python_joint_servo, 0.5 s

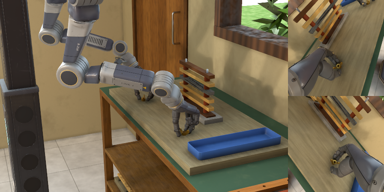R joints 83 -20 -51 92 19 -59 -65, 410 -201 45, 2 1 -100, 94 35 2, 30, tips 15 23 124, 24 67 125, 7 67 125, -10 41 65, -21 39 58. L joints 85 38 -113 85 57 -39 -29, 420 201 45, -4 -3 -100, -78 62 1, 25, tips 15 -27 124, 23 -67 125, 7 -67 125, -10 -41 65, -22 -40 58. Torso joints 742. Base. Camera -256 -1491 675, 35 88 -32, 93 -38 -2
right.servo_j([1.456, -0.353, -0.888, 1.609, 0.329, -1.024, -1.129])
right.gripper.move(0.030)
right.move_thumb(0.015, 0.023, 0.124)
right.move_index(0.024, 0.067, 0.125)
right.move_middle(0.007, 0.067, 0.125)
right.move_ring(-0.010, 0.041, 0.065)
right.move_little(-0.021, 0.039, 0.058)
left.servo_j([1.476, 0.665, -1.971, 1.477, 1.000, -0.679, -0.510])
left.gripper.move(0.025)
left.move_thumb(0.015, -0.027, 0.124)
left.move_index(0.023, -0.067, 0.125)
left.move_middle(0.007, -0.067, 0.125)
left.move_ring(-0.010, -0.041, 0.065)
left.move_little(-0.022, -0.040, 0.058)
torso.move(0.742)
base.move(0.000, 0.000, 0.000)

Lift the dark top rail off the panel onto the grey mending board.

right.servo_j([1.463, -0.363, -0.949, 1.805, 0.257, -1.194, -1.011])
right.gripper.move(0.027)
right.move_thumb(0.015, 0.026, 0.124)
right.move_index(0.024, 0.068, 0.125)
right.move_middle(0.007, 0.068, 0.125)
right.move_ring(-0.010, 0.040, 0.065)
right.move_little(-0.022, 0.039, 0.059)
left.servo_j([1.496, 0.734, -1.921, 1.660, 0.968, -0.816, -0.385])
left.gripper.move(0.026)
left.move_index(0.024, -0.068, 0.126)
left.move_middle(0.006, -0.067, 0.125)
left.move_ring(-0.010, -0.040, 0.066)
left.move_little(-0.021, -0.040, 0.060)
torso.move(0.743)
